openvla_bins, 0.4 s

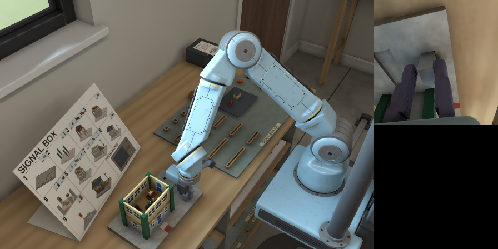R 7 226 1259, 0 73 69, 82 40 -42, 24. Base. Camera 1062, 0 -73 -68

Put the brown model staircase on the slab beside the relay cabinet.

129 128 127 128 128 128 84 128 128 128
